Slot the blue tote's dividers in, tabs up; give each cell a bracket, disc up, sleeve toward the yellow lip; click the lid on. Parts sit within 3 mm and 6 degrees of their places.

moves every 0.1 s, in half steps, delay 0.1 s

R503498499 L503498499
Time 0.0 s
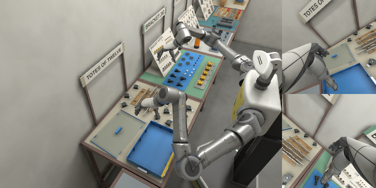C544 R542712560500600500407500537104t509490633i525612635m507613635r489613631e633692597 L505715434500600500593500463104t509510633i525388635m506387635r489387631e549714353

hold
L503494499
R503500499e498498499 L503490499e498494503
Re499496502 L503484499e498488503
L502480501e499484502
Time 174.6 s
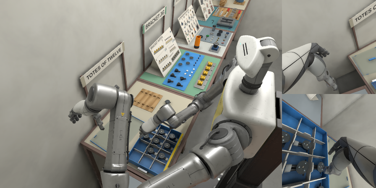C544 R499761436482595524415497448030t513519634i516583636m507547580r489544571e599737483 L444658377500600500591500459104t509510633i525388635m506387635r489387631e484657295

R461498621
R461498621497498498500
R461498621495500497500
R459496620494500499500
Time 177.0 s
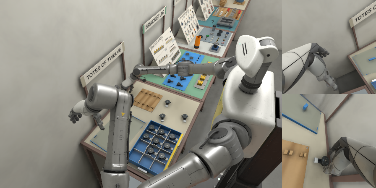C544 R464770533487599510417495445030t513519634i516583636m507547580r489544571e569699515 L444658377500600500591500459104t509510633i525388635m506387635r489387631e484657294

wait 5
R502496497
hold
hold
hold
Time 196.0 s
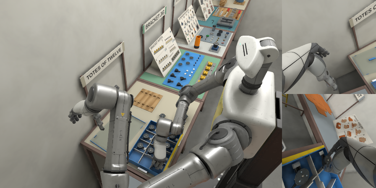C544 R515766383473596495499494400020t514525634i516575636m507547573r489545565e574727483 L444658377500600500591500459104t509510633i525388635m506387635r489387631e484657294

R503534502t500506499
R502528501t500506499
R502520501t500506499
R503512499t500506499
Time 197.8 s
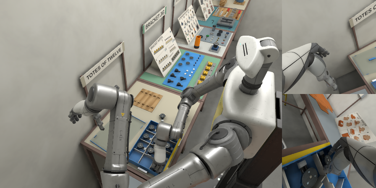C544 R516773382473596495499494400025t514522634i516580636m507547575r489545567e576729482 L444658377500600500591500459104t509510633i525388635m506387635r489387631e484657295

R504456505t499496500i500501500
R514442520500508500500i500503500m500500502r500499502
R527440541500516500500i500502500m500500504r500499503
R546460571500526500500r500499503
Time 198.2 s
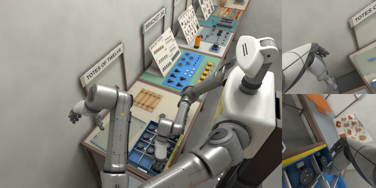C544 R518763387472596496493494400030t513518634i516583636m507547577r489544568e578728486 L444658377500600500591500459104t509510633i525388635m506387635r489387631e484657295

R561484597500534500500m499500503r500500502e611520552
R570498609501538498500r500500502e634518552
R570500609501538498500
R568502608501540498500
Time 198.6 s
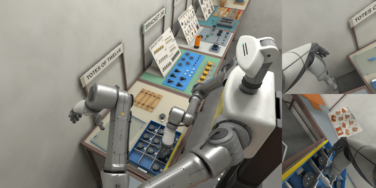C544 R531761408473596502468493405030t513518634i516583636m506547580r489544571e604731497 L444658377500600500591500459104t509510633i525388635m506387635r489387631e484657294

R567502610501540498500
R569502611503540499500
R569502611503540499500
R569502611503540499500
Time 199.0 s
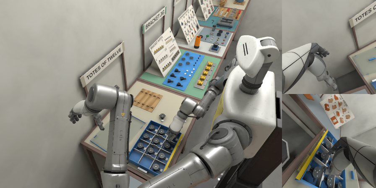C544 R545761431476597510443494418030t513518634i516583636m506547580r489544571e634726504 L444658377500600500591500459104t509510633i525388635m506387635r489387631e484657294

R569500611501540498500
R569500611501540498500e614420540
R569502611503540499500e599402549
R567502610503540499500e598404530
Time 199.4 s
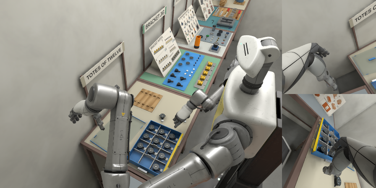C544 R559761454481597516422495438030t513518634i516583636m506547580r489544571e658710512 L444658377500600500591500459104t509510633i525388635m506387635r489387631e484657294

R567504607502538501500
R559520593502534501500
R548536573503526499500
R528542542503516499500
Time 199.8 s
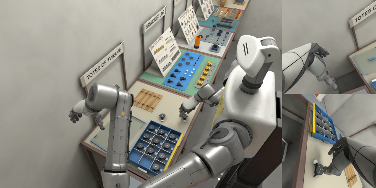C544 R571765474485597520409495458030t513518634i516583636m506547580r489544571e677697511 L444658377500600500591500459104t509510633i525388635m506387635r489387631e484657294

R512540519
R502526504
hold
hold
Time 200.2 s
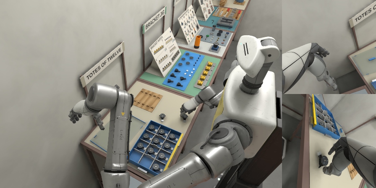C544 R572770476486597521408495460030t513518634i516583636m506547580r489544571e679698508 L444658377500600500591500459104t509510633i525388635m506387635r489387631e484657295

hold
hold
hold
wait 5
R501508498500504500500t501503500i500498500
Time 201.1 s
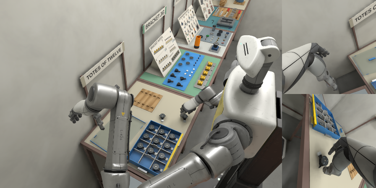C544 R572770476486597521408495460030t513518634i516583636m506547580r489544571e679698508 L444658377500600500591500459104t509510633i525388635m506387635r489387631e484657295

R502518497500506500500t500504500i500495499m500500499r500500499
R502520497t500501500i500498500m500500501r500499500
R501514498t500501500i500498500m500500501r500499500
R500508500i500501500r500500501
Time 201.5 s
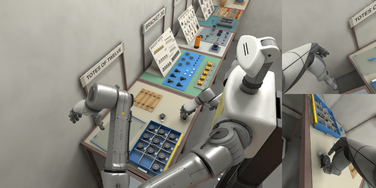C544 R572774476487597521407495463027t514520634i516580636m506547580r489543571e679702505 L444658377500600500591500459104t509510633i525388635m506387635r489387631e484657295

hold
hold
Rt500501500i499499500
Rt501504500i500496500
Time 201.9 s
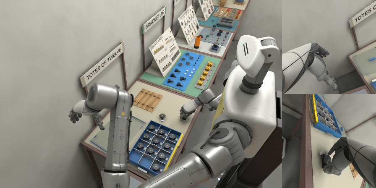C544 R572774476487597521407495463026t514521634i516581635m506547580r489543572e679702504 L444658377500600500591500459104t509510633i525388635m506387635r489387631e484657295

hold
Rt501504500i500495500
Rt501503500i500496500
Rt500499500i499500500
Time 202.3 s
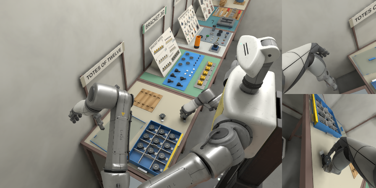C544 R572774476487597521407495463021t514524634i516577636m506547580r489543572e679702504 L444658377500600500591500459104t509510633i525388635m506387635r489387631e484657295

Rt500503499i500496499m500500499r500500498
R503500499m500500497r500500497
Rt500504499m500500496r500500497
Rt500504500r500500497
Rt500504500i500496500m500500497r500500497
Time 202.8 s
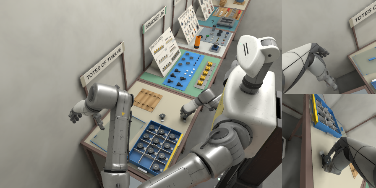C544 R572774476487597521407495463020t514525634i516576635m507547577r489543568e679702504 L444658377500600500591500459104t509510633i525388635m506387635r489387631e484657295

Rt500504500m500500497r500501497
Ri500495499
R503496499t500505499
R502478501t500506499i501494499m500501499r500501499
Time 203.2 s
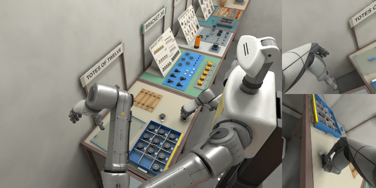C544 R572774476487597521407495463020t514525634i516576635m507547574r489544565e679702504 L444658377500600500591500459104t509510633i525388635m506387635r489387631e484657295

R499456497t500506499
R493436491500496500500
R483426478500490500500
R456448448500478500500e425510551
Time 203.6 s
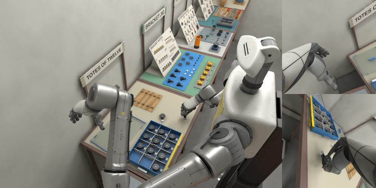C544 R570762474486597521409495460020t514525634i517575635m507548573r489545565e677697510 L444658377500600500591500459104t509510633i525388635m506387635r489387631e484657295

R433478421500466500500e383542552
R420496408500460500500e360560540
R417498404498458499500
R418498403498458499500
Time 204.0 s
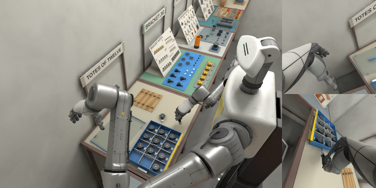C544 R554760456481597517422496438020t514525634i517575635m507548573r489545565e651709518 L444658378500600500591500459104t509510633i525388635m506387635r489387631e484657295

R419498401498458499500
R419498401497458501500
R418498403497458501500
R418498403498458499500
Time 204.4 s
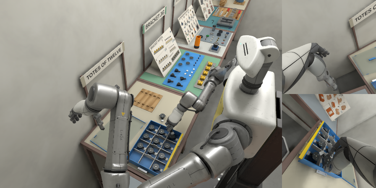C544 R537760436477597511444496417020t514525634i517575635m507548573r489545565e619717516 L444658377500600500591500459104t509510633i525388635m506387635r489387631e484657294

R416498403498458499500
R416498403497456501500
R418498403497458501500
R418496403498458499500
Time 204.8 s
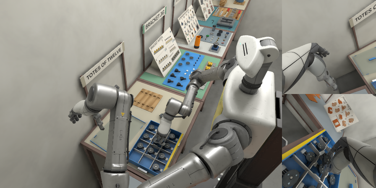C544 R519760415475597504471496404020t514525634i517575635m507548573r489545565e586716510 L444658377500600500591500459104t509510633i525388635m506387635r489387631e484657294

R417496404498458499500
R422496412497462501500
R433498421497466501500
R450500443497474501500
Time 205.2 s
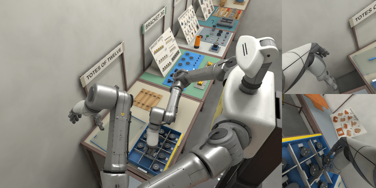C544 R503760397475597497499496400020t514525634i517575635m507548573r489545565e558706498 L444658377500600500591500459104t509510633i525388635m506387635r489387631e484657294

R469504465497484501500
R487504483
hold
hold
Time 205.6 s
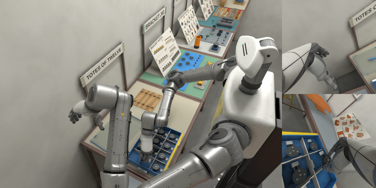C544 R499761392476597494506496400020t514525634i517575635m507548573r489545565e552703494 L444658377500600500591500459104t509510633i525388635m506387635r489387631e484657294

hold
R502498501
hold
hold
hold
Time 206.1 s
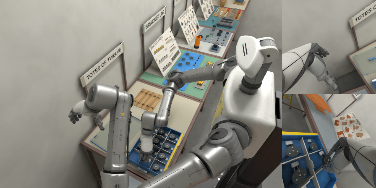C544 R499761392476597494505495400020t514525634i517575635m507548573r489545565e552703494 L444658377500600500591500459104t509510633i525388635m506387635r489387631e484657294

hold
hold
R503498502
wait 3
R504512500498504499500
R506524501499506497500
R506534501
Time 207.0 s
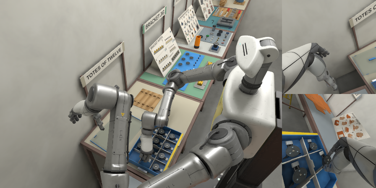C544 R499763392476597494504495400020t514525634i517575635m507548573r489545565e554705493 L444658377500600500591500459104t509510633i525388635m506387635r489387631e484657294

R503536502500502500500
R502534501
R502528501
R503520499
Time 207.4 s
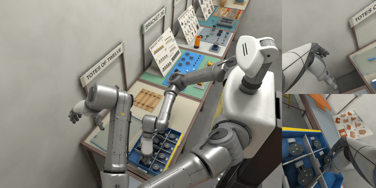C544 R499770392477597495502495400020t514525634i517575635m507548573r489545565e555708492 L444658377500600500591500459104t509510633i525388635m506387635r489387631e484657294

R504512500
R503506502
R502504501t501504499i500496499
Rt500501500i500499500
